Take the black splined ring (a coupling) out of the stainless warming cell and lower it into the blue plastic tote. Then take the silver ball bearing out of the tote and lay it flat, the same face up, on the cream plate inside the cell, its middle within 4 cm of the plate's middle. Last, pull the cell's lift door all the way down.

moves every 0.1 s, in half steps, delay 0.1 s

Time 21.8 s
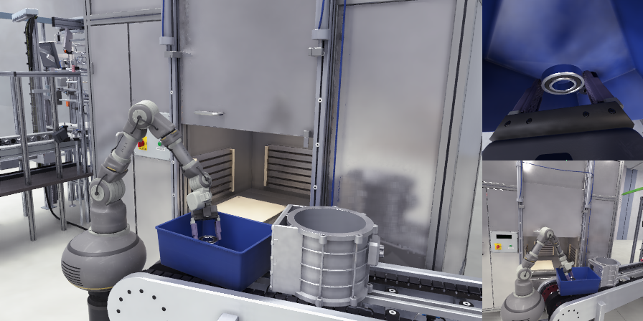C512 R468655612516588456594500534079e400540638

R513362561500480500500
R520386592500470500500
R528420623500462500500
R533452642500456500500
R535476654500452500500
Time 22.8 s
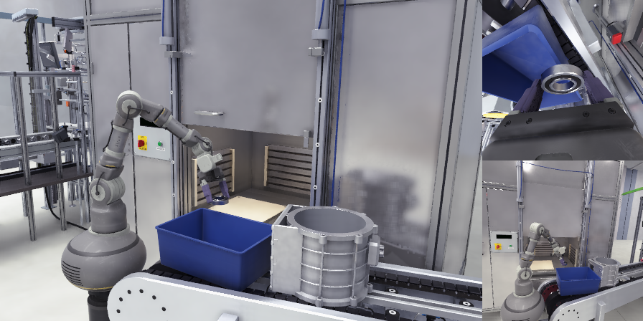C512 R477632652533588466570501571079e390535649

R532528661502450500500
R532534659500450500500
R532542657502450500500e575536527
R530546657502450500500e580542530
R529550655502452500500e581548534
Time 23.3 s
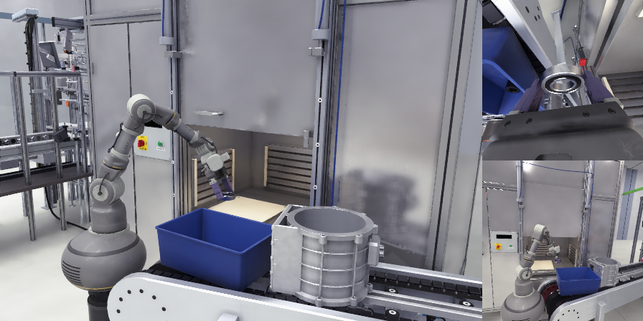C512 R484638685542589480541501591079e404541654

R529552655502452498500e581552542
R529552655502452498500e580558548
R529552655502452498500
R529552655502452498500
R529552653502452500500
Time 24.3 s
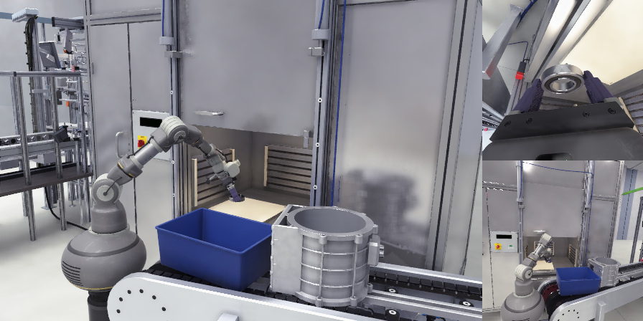C512 R495657739545589508482501598079e430564671

R526554652502452498500
R526554652503452497500
R526554652503452497500
R526554648503454497500
R524556640502456498500
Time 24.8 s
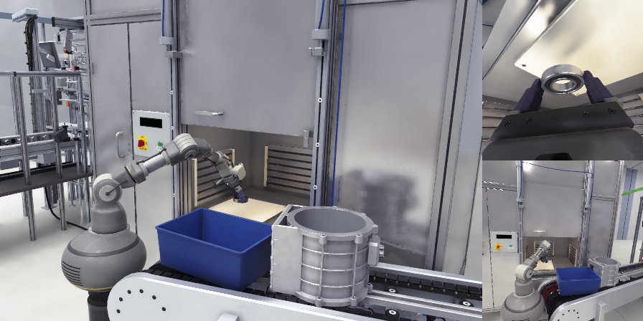C512 R500668768541589521453500588079e438585686

R520562621502462498500
R517568597502468498500
R513570569503478497500
R508568547502484498500
R507560531502490498500
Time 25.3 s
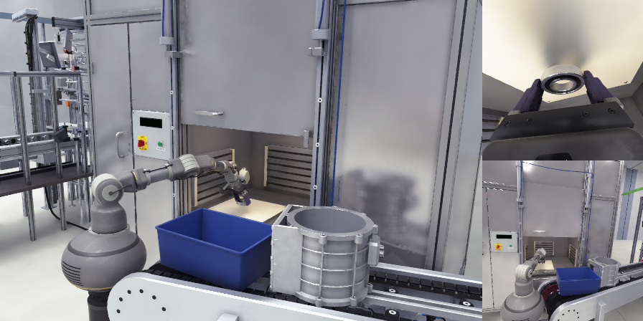C512 R504680790534589531433500574079e437611703

R505552522502494498515
R504536511
R503520505
R500506502500500500500
hold
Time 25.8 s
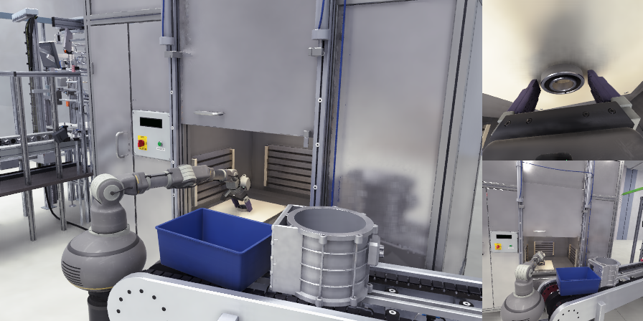C512 R505689794533588533430500571094e433623710

hold
hold
hold
hold
R497478497
R494454489500502502500
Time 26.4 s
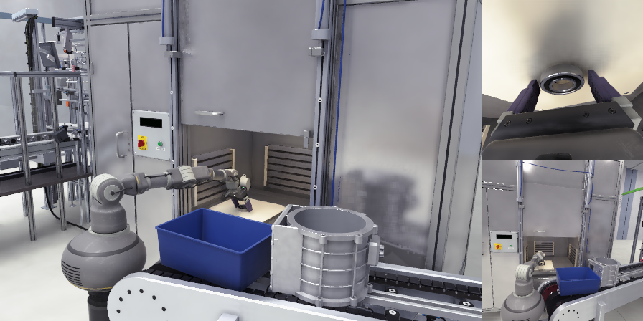C512 R505689795533588533430500571094e432623711

R486424472501504504500e539412445
R473410451500508508500e544386419
R456418419499512513500e547366396
R440434392497516517500e540362379
R427456368494520522500e528366373
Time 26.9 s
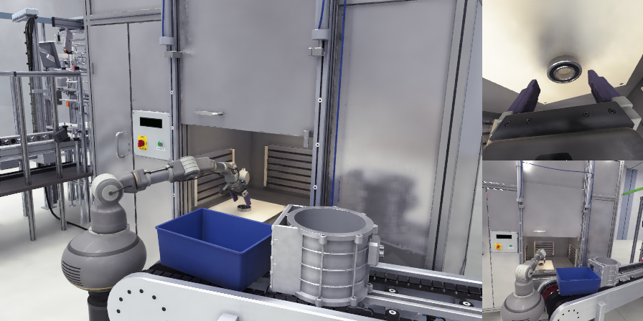C512 R502678789532589532432498573094e438608701

R422468357492524522500e512376377
R419474352493526524500e502386383
R417474352493526524500e490394388
R417470352493526524500e481400392
R418464356492528522500e470402396
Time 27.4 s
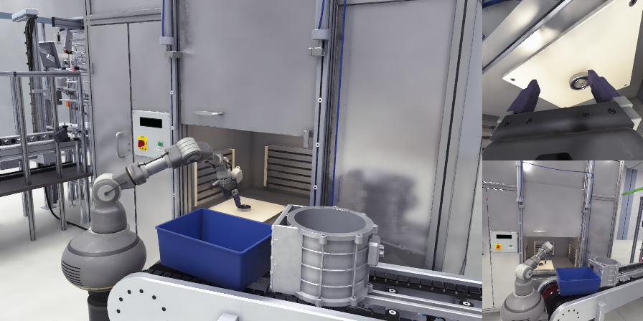C512 R488671764525593526444492583094e441584678

R417454360494530520500e458402399
R420444364498532519460
R419432372501534516460
R423418379503536516460
R426404393507538513460e405402408
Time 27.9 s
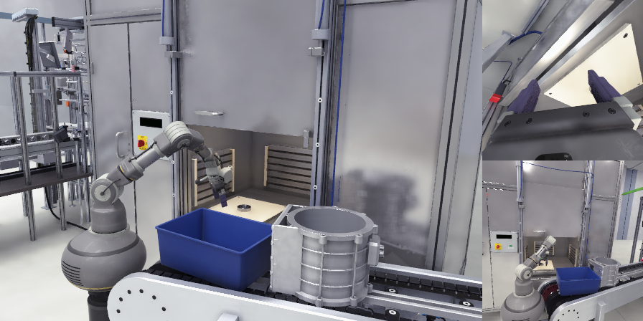C512 R472660736518596521465487593081e430560655

R430392402511538512465
R437380415515540511500
R441370427519538510500
R447362442522538510500e368432426
R453356453524536509500e371444432
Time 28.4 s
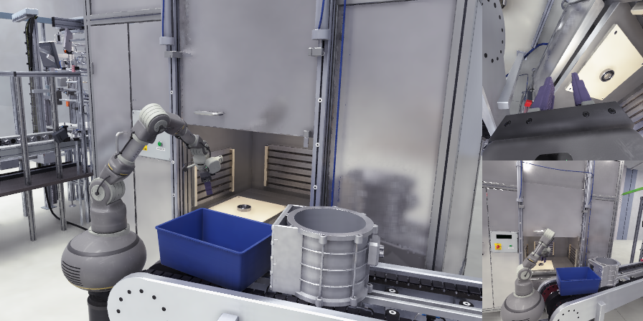C512 R461642720518595524487478597036e412546642

R460350466524534509500e382460437
R468344476526532509500e397472440
R475340489528528508500e418486444
R481336498528526508500e437494446
R485334507530524508500
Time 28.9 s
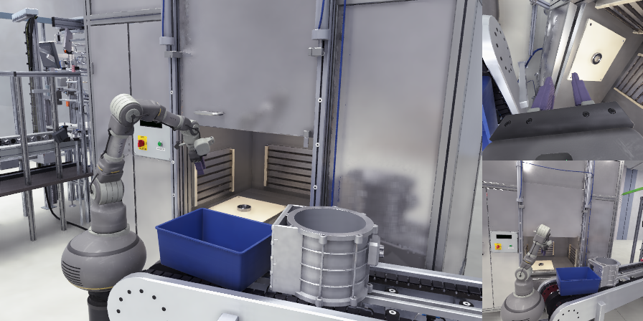C512 R453614713520591535510462592036e390538629

R491332514530522508500
R494332518532520507500
R496330521532518507500
R496330521533518509500
R497330523535516509500
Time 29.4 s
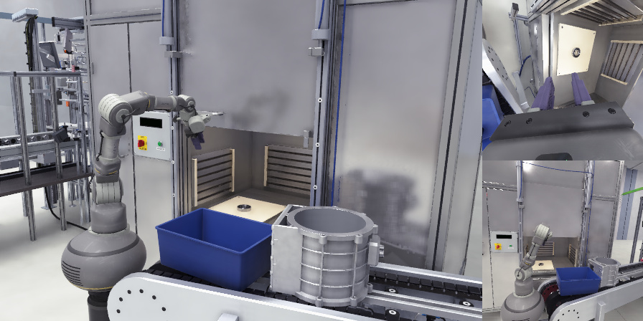C512 R451583715522584549525446580036e383538623

R496332528535516509500
R499340533535514509500
R503366553530512508500
R509398570524508505500
R512438575515506505500
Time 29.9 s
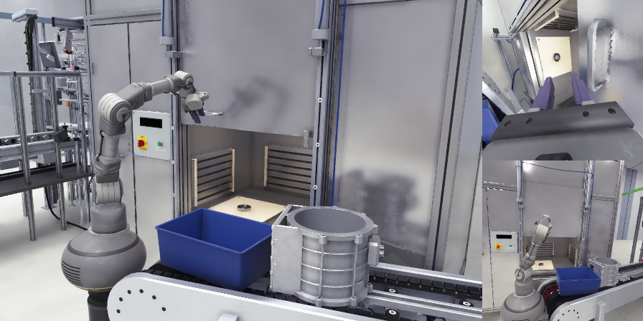C512 R451551722524573564537432563036e383536628

R511466569
R508484547506502501500
hold
hold
hold
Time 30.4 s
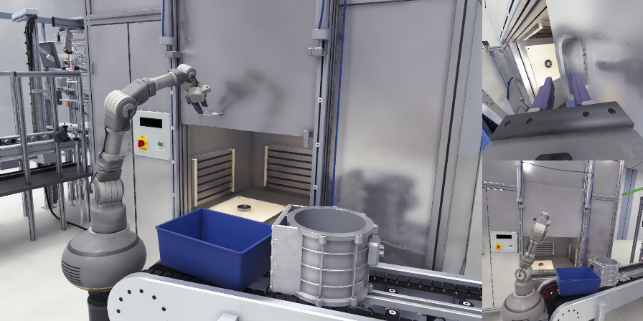C512 R453546732524570567540430559036e385535635

hold
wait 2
R504508509
R509518521
R513530532
R512534538
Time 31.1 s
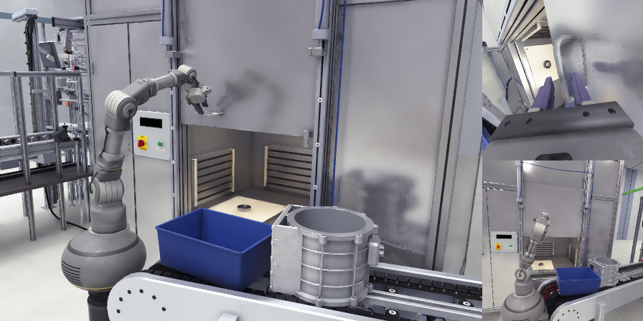C512 R454547734524570568540429559036e385535636

R511534534
R510528528500500498464
R506520519
R504510511
R501504506500500500500
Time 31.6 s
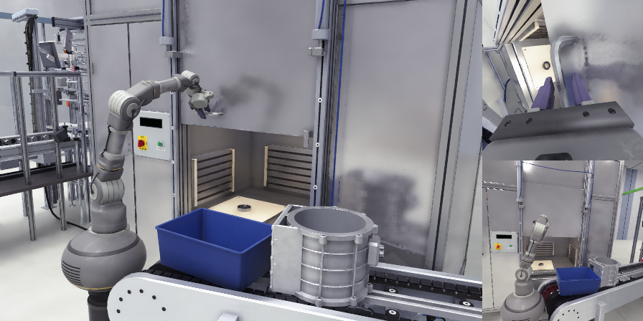C512 R456553739524570567539429559032e387535639

hold
R500502500
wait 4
R500526500
R500552500
R500592500
R500626500
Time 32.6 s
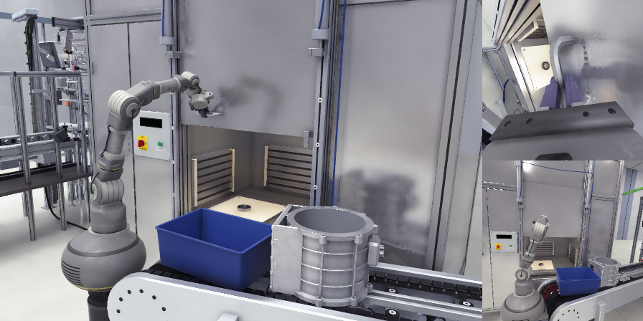C512 R456555740525569568539428558016e387535638

R500648500
R500662500
R500666500
R500670498
R500670498
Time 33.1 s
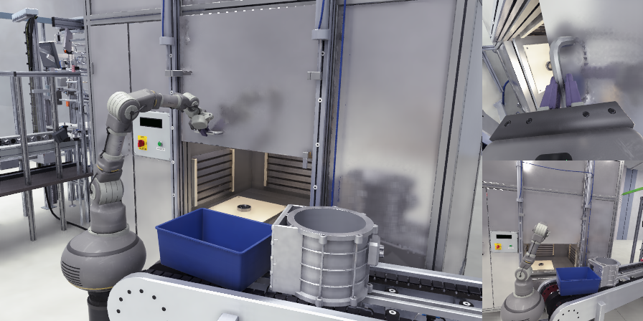C512 R456581740525568569538428557016e390537634

R500670498
R500668498
R500666498
R500666498
R498666498
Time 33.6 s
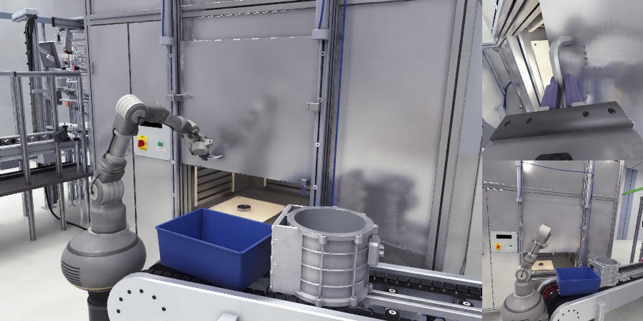C512 R456611740526568569539428557016e400540635

R498668498
R498666498
R498666498
R497666497
R497666497
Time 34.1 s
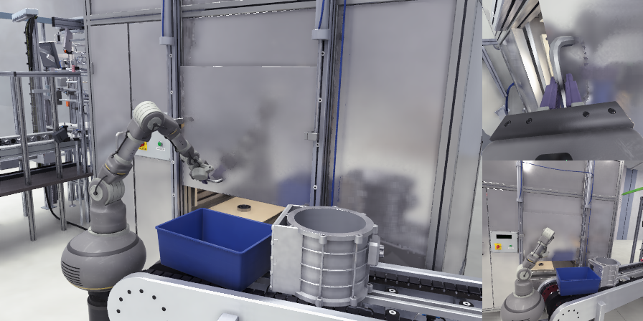C512 R456641740526568569539428557016e416549642

R497668497e597580553
R497668497
R497668497
R497664497
R497660497
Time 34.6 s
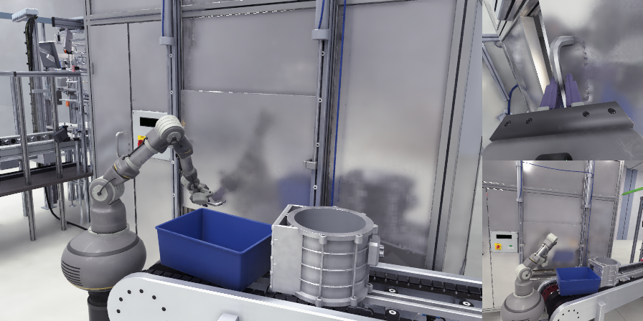C512 R456668740526568568538428557016e430561649

R497642497
R497622497
R497594497
R497572497
R497558497
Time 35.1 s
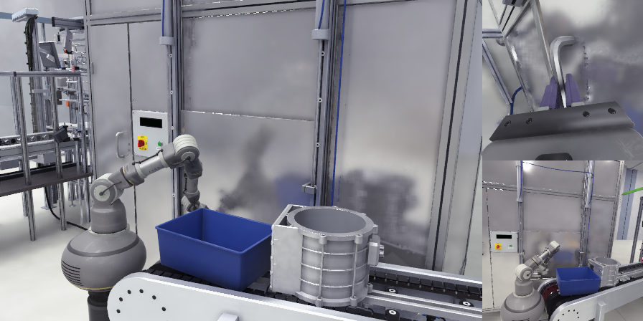C512 R456694740525568568539428558016e445583655

R495548497
R495536497
hold
hold
hold
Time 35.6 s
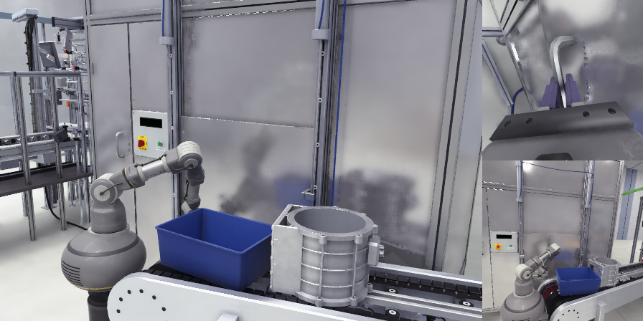C512 R456698740525568569539428557016e446587656

R495522497497500503520
hold
hold
hold
R500500498
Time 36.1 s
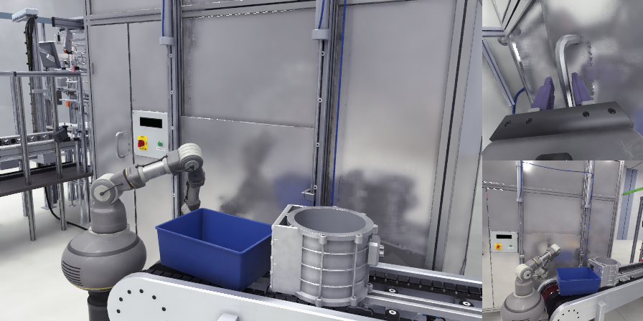C512 R456701740525569568539429558036e447588656

R495482487
R490460472
R482430453
R474408438498500500540
R471396431500500500540
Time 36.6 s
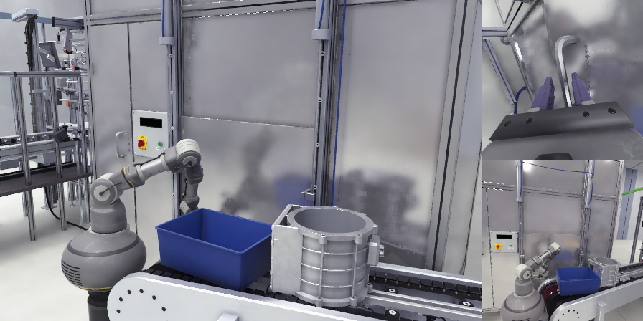C512 R454693734525569568539429558036e443580651

R468394429500500500540
R471410441500498500540
R478430454500498500528
R484458473
hold
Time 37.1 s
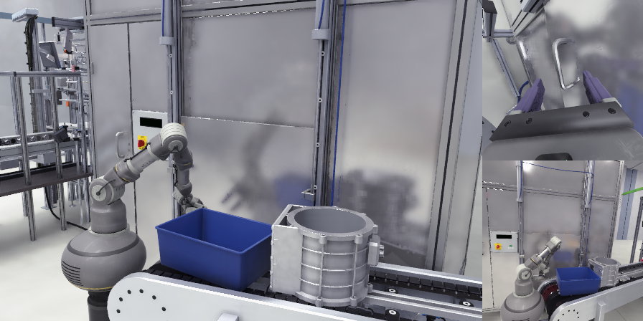C512 R449677724525570567539429559090e432565639

hold
hold
hold
hold
hold
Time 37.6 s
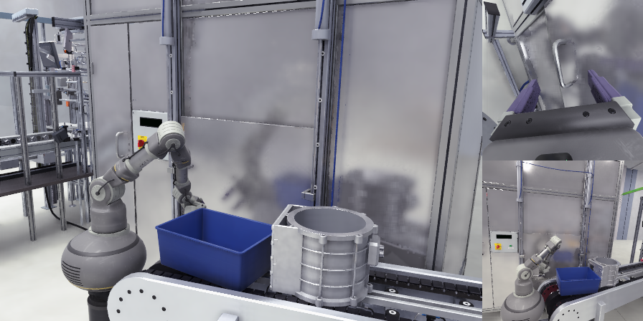C512 R449676723524570568539429559094e431564638

hold
hold
hold
hold
hold
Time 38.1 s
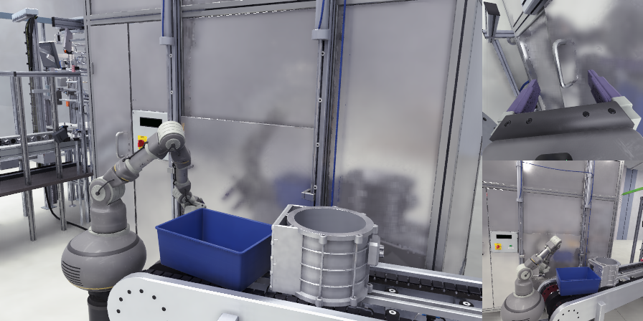C512 R449676723524570568539429559094e431564638

done
